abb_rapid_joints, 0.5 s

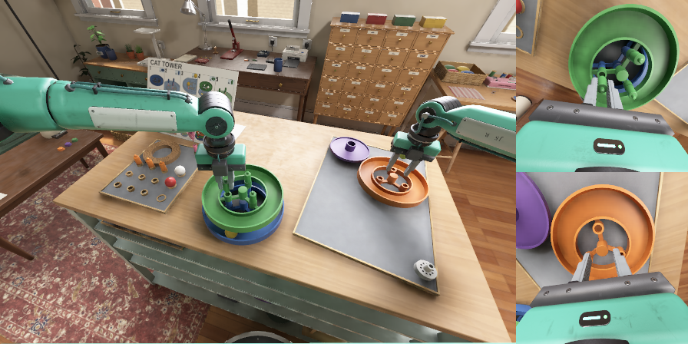R joints 95 61 -104 85 -87 80 -130, 628 -462 71, 1 1 -100, -44 -90 -2, 42. L joints 104 31 -104 112 98 -80 79, 512 84 133, 1 1 -100, 0 -100 -1, 17. Torso joints 627. Base. Camera 137 -2 560, 70 0 -71, 0 -100 0
T_ROB_R: MoveAbsJ [94.8,61.3,-103.6,85.4,-86.5,80.0,-130.3], vmax, fine, tool0;
T_ROB_R: g_MoveTo 42.0;
T_ROB_L: MoveAbsJ [104.1,30.6,-104.1,111.7,98.0,-79.6,78.8], vmax, fine, tool0;
T_ROB_L: g_MoveTo 17.5;
Set_torso [626.9];
Set_base [0.0,0.0,0.0];

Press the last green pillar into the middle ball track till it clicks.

T_ROB_L: MoveAbsJ [103.3,30.7,-104.5,111.7,97.1,-79.1,78.8], vmax, fine, tool0;
T_ROB_L: g_MoveTo 0.3;
Set_base [0.1,0.0,0.0];
